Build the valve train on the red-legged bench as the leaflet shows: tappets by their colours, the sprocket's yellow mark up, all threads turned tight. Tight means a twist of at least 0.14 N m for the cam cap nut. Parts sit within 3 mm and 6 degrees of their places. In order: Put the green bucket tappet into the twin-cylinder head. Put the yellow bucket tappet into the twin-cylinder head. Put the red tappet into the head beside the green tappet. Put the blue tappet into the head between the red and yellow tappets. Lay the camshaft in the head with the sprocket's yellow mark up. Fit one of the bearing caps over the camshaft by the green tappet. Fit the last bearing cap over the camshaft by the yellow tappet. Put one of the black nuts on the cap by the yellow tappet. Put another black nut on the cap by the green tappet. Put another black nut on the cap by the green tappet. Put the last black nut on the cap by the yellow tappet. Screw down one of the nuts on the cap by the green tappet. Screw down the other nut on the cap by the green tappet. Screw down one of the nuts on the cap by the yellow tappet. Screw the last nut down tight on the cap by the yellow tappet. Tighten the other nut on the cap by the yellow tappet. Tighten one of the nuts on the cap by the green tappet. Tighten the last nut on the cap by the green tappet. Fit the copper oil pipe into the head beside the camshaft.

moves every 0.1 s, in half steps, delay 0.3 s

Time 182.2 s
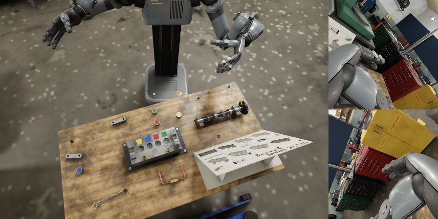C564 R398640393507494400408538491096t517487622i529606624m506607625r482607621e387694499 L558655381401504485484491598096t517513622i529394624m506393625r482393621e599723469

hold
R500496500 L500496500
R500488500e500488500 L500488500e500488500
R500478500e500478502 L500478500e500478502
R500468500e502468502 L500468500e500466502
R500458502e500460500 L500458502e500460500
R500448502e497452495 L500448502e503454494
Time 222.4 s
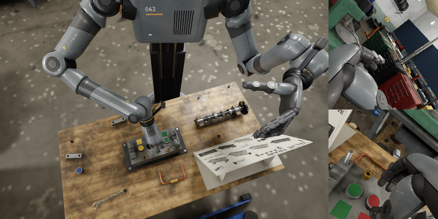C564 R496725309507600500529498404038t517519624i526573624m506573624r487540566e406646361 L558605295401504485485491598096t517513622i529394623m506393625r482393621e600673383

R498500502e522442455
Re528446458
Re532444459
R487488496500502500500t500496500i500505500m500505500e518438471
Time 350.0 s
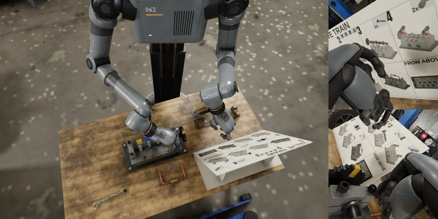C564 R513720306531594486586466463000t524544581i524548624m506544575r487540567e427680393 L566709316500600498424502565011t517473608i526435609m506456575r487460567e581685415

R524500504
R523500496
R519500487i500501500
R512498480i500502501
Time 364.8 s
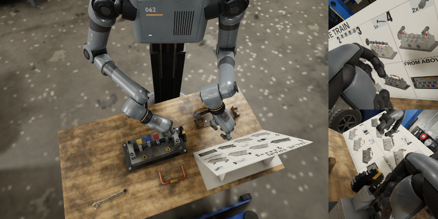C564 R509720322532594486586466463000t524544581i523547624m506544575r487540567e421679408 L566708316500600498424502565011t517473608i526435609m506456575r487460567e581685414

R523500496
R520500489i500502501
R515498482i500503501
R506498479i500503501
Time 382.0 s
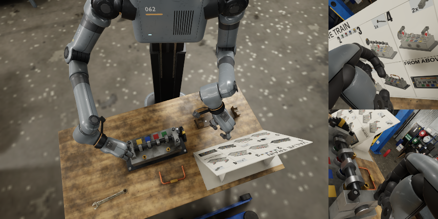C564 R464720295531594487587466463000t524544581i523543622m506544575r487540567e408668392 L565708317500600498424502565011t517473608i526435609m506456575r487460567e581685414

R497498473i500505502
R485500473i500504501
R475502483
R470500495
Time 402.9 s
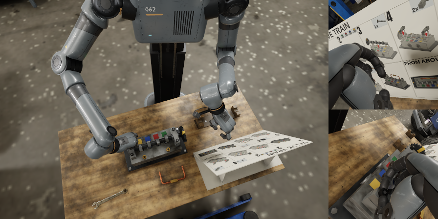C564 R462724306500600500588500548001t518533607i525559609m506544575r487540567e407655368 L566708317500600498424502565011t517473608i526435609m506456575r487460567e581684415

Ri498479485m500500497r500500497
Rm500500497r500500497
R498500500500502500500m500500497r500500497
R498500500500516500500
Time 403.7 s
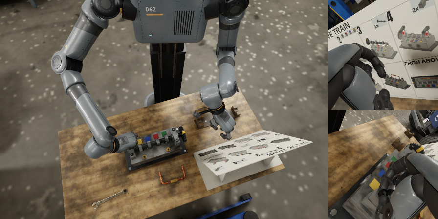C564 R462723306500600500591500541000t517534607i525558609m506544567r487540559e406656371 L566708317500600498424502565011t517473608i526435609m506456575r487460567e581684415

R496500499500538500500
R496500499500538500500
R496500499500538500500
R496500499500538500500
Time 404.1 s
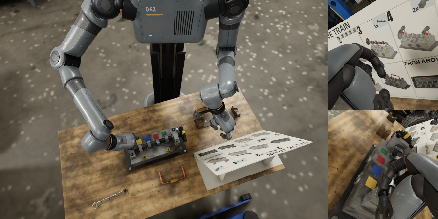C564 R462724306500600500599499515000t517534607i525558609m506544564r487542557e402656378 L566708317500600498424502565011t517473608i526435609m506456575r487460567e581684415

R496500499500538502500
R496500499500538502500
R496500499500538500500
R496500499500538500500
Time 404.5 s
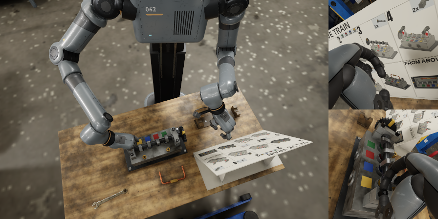C564 R461724306501600500600499491000t517534607i525558610m506545564r487542556e400657383 L566708317500600498424502565011t517473608i526435609m506456575r487460567e581684415

R496500501500538500500
R496500501500538500500
R496500501500538500500
R496500501500538500500
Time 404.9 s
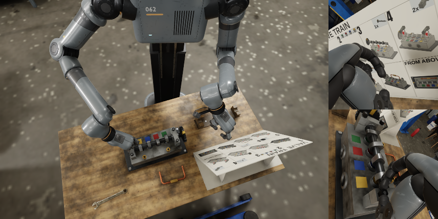C564 R461724306500600500592500460000t517534607i525558610m506545564r487542556e399658391 L566708317500600498424502565011t517473608i526435609m506456575r487460567e581684415

R496500501500538500500
R496500501500538500500
R496500501500538500500
R496500501502538500500
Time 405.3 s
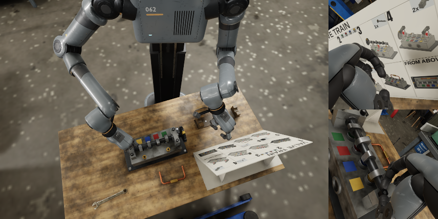C564 R461724306501600500577499436000t517534607i525558610m506545564r487542556e400662398 L566708317500600498424502565011t517473608i526435609m506456575r487460567e581684415

R496500501502538500500
R496500501500538502500
R496500501500538502500
R496500501500538500500
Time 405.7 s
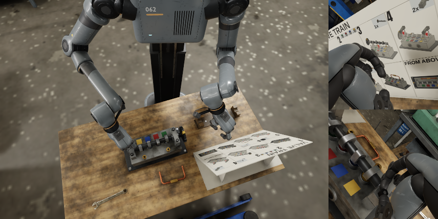C564 R460724306501600500557500418000t517534607i525558610m506545564r487542556e406668405 L566708317500600498424502565011t517473608i526435609m506456575r487460567e581684415

R496500501502536500500
R496500501502522500500
R496500501500508500500
hold
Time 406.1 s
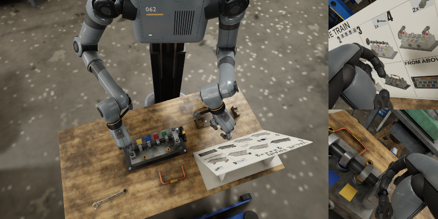C564 R460724306500600499532499405000t517534607i525558610m506545564r487542556e415675411 L566708317500600498424502565011t517473608i526435609m506456575r487460567e581684415

hold
Rt504515492i499483488r500501500
Rt501505498i499494497
Rt500499500i500501500r500499500
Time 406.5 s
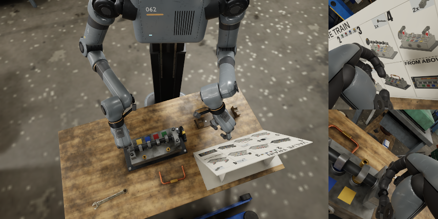C564 R460724307500600499525499403000t517534607i525558610m506545564r486542556e417676412 L566708317500600498424502565011t517473608i526435609m506456575r487460567e581684415

R496500499t500498500r500499500
Rt500498500i500502500
Rt500497500i500502500
Rt500494500i501506499m500500502r500500502
Ri501508499m500499505r500499505
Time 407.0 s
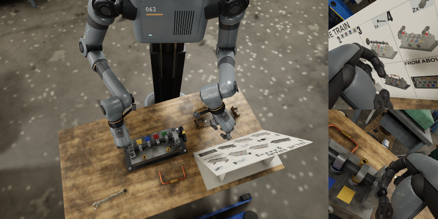C564 R460724306500600499525499403002t517533607i525560610m506545564r487542556e416676412 L566708317500600498424502565011t517473608i526435609m506456575r487460567e581684415

Rm500500506r500498506
Ri500502500m500500506r500498506
Rt501499500m500500506r500500505
Rr500500504
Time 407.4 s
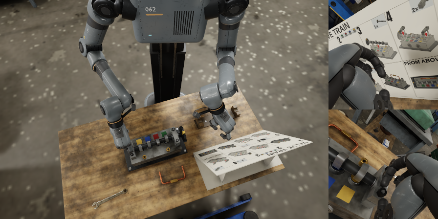C564 R460724307500600500525500403011t517527607i526567609m506544568r487541561e416676412 L566708317500600498424502565011t517473608i526435609m506456575r487460567e581684415

Ri500499500m500500503
hold
Rm500500501
R500500500500494500500
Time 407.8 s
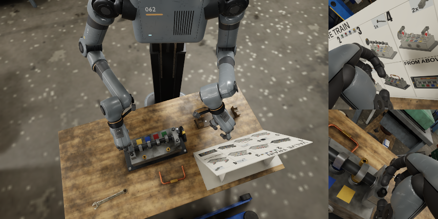C564 R460724307500600500525500403012t517527607i526567609m506544574r487540566e416676412 L566708317500600498424502565011t517473608i526435609m506456575r487460567e581684415

R502500500500470500500
R502500500500446500500
R500500498500434500500
R500500498500430500500
R502500500500430500500e449440436
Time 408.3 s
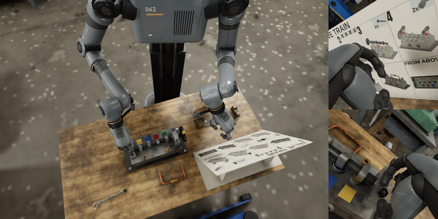C564 R460724307500600500539500408012t517527607i526566609m506544575r487540566e409671408 L566708317500600498424502565011t517473608i526435609m506456575r487460567e581684415

R502500500500430500500
R502500498502430500500
R500500498502430500500e498474435
R500500498500428500500
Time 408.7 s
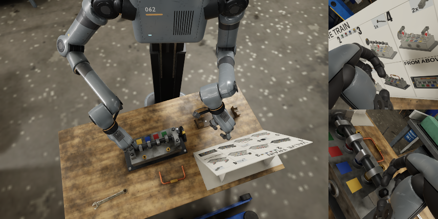C564 R461724306500600499579500438012t517527607i526566609m506544575r487540566e398659395 L566708317500600498424502565011t517473608i526435609m506456575r487460567e581684415

R502498498500434500500t500502500i500498500
R502498498500460500500t500505500i500495500
R502498500502484500500
Ri500495500
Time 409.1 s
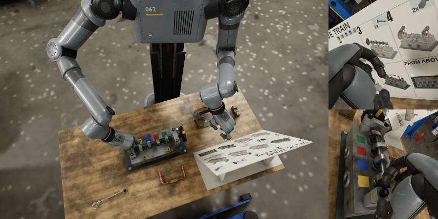C564 R461724306500600499599500485012t517527607i526566609m506544575r487540566e399655382 L566708317500600498424502565011t517473608i526435609m506456575r487460567e581684415

R500500502500500500500i500495500
R500500500t500501500i500495500
Rt500501500i500499500
Rt500503500i500501499
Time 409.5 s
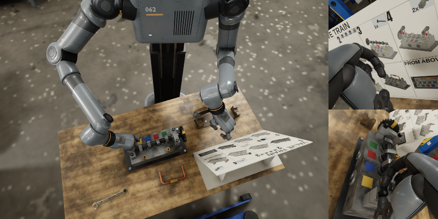C564 R461724306500600500600500498004t518531607i525560609m506544575r487540566e400655380 L566708317500600498424502565011t517473608i526435609m506456575r487460567e581684415

R498500500t500502499i500496498
Rt501510495i499487493m500500498r500501498
Rt502517490i498481488m500500497r500500497
Rt503519489i498480486
Rt504520489i499479486m500500497r500500497 L500500500
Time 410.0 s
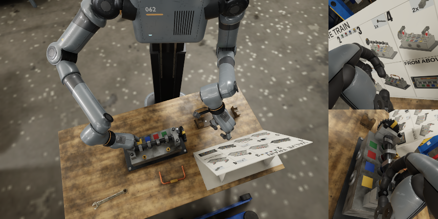C564 R461724306500600500600500498001t518533607i525559609m506544575r487540566e400655380 L566708317500600498424502565011t517473608i526435609m506456575r487460567e581684415

Rm500500497r500500497
Rm500500497
Rm500500497r500500497
R498500498500504500500
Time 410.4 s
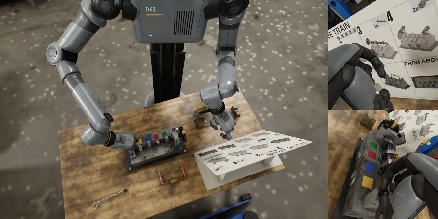C564 R462724306500600500600500498000t516534607i525557609m506544571r487540563e400655380 L566708317500600498424502565011t517473608i526435609m506456575r487460567e581684415

R496502497500516500500m500500497r500501497
R496502499500530502500
R496502499500538502500m500500497
R494502499500540500500r500501499
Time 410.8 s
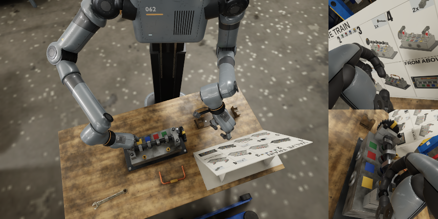C564 R462724306501600500600499497000t516534607i525557609m506544568r487540560e400655380 L566708317500600498424502565011t517473608i526435609m506456575r487460567e581684415

R494502499500540500500
R494502499500540500500m500501499r500501499
R494502499500540500500
R494502499500538500500
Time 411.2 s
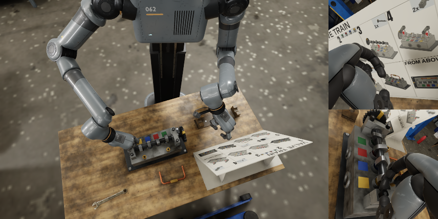C564 R461724306501600500595499469000t516534607i525557609m506544565r487541557e397655388 L566708317500600498424502565011t517473608i526435609m506456575r487460567e581684415

R494502499500538500500
R494502499500540500500
R494502499502540502500
R494502499502540502500
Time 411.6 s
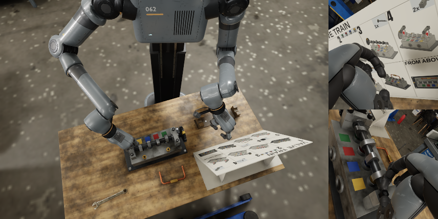C564 R461724306501600500585499447000t515534607i525557609m506545564r487542557e397657393 L566708317500600498424502564011t517473608i526435609m506456575r487460567e581684415

R492502499500540500500t508520488r500501500
R492502499500540500500
R492502499500542500500
R492502499500540500500
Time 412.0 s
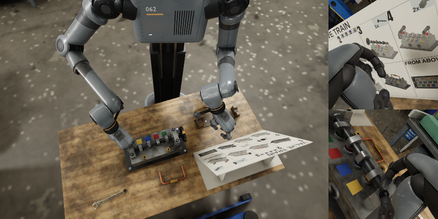C564 R461724306500600500564500423000t513534607i525557609m506545564r487542557e402665402 L566708317500600498424502565011t517473608i526435609m506456575r487460567e581684415

R492502499500540502500
R490500498500538502500t512520488
R490500498500526500500
hold
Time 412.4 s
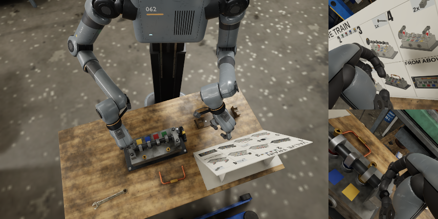C564 R461724307501600500539499408000t511535607i525557609m506545564r486543557e411672409 L566708317500600498424502564011t517473608i526435609m506456575r487460567e581684415

hold
Rt510516492i499484489
Rt504506498i500494497
Rt500499500i500501500
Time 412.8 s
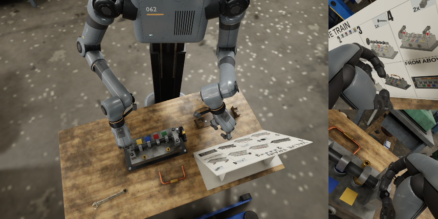C564 R461724307501600499526499403000t511535607i525557610m506545564r486543557e414674411 L566709317500600498424502564011t517473608i526435609m506456575r487460567e581684415

Rt500498500
Rt499497500i500502500
Ri500502500
Rt501495500i501505499m500500502r500499501
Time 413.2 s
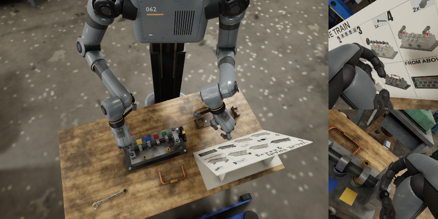C564 R461724307501600499526499403001t511534607i525558610m506545564r486543557e414674411 L566708317500600498424502565011t517473608i526435609m506456575r487460567e581684415

Rt504493501i501508499m500499505r500499505
Rt505495500i501508498m500498507
Rt505497500i501504499m500499507r500499505
Ri500499500m500500506r500499505
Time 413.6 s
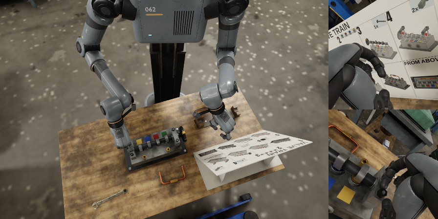C564 R460724307500600500525499403006t511530607i525562610m506545565r486543557e414674411 L566708317500600498424502565011t517473608i526435609m506456575r487460567e581684415

Rt502500500
Rr500499504
Rm500500501
hold
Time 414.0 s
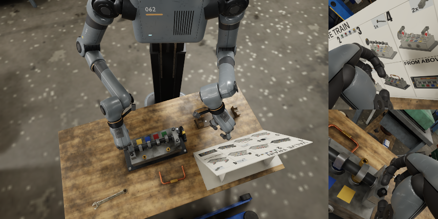C564 R460724307500600500525499403012t516526607i526567609m506544573r487541564e414674411 L566708317500600498424502565011t517473608i526435609m506456575r487460567e581684415

R502498500
R508482501
R520466502
R554468504502498500500
R592478507502496500500
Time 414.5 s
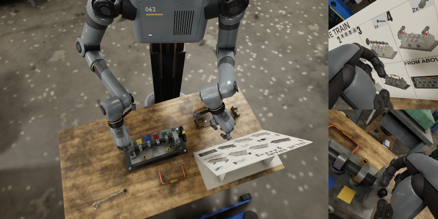C564 R460724307500600500525500403011t517527607i526566609m506544575r487540567e414674411 L566708317500600498424502565011t517473608i526435609m506456575r487460567e581684415

R613488506
R623494508500496500500
R623498508498496500500
R622498510498496500500
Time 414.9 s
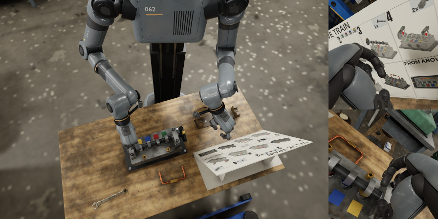C564 R474718308500600500527500404011t517527607i526566609m506544575r487540567e422679406 L566708317500600498424502565011t517473608i526435609m506456575r487460567e581684415

R616502509500496500500
R606506507500496500500
R582510505500496500500e545506474
R556514504e528502483
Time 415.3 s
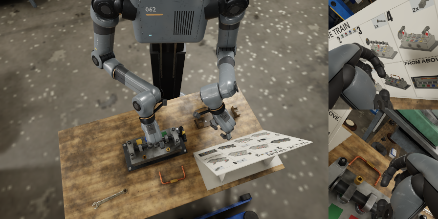C564 R500718309500600500529500404011t517527607i526566609m506544575r487540567e437684398 L566708317500600498424502565011t517473608i526435609m506456575r487460567e581684415

R528512503
hold
hold
hold
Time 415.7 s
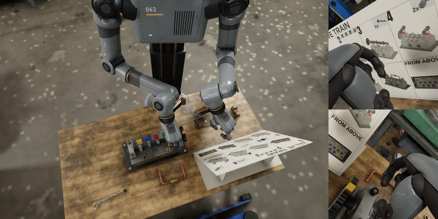C564 R516720310499600500531500405011t517527607i526566609m506544575r487540567e445685394 L566708317500600498424502565011t517473608i526435609m506456575r487460567e581684415

hold
hold
R500502498500472500500
R503506496500446500500
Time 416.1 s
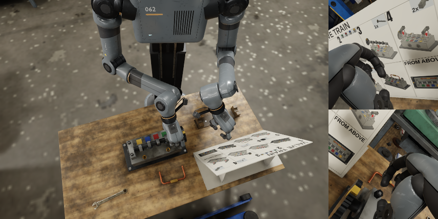C564 R517721310500600500531500405011t517527607i526566609m506544575r487540567e444685395 L566708317500600498424502565011t517473608i526435609m506456575r487460567e581684415

R501506494500436500500
R501508496500434500500
R501506496500434500500
R501506496500438500500
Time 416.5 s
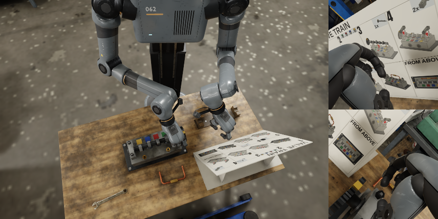C564 R517722310499600500559500419011t517527607i526566609m506544575r487540567e437682388 L566708317500600498424502565011t517473608i526435609m506456575r487460567e581684415

R501508496500456498500
R500512498500474498500t500502500i500497500
Rt500504500i499495500
R500502500t500504500
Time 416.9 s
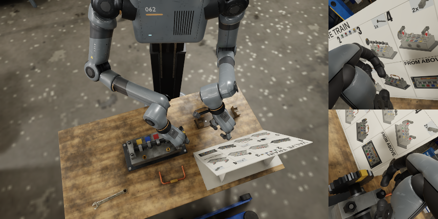C564 R517723308500600500587500450011t517527607i526566609m506544575r487540567e428675377 L566708317500600498424502565011t517473608i526435609m506456575r487460567e581684415

R500500500500500500500t500503500i499495500
Rt500502500i499495500
Rt500502500i500500499
Rt500502500i500501499
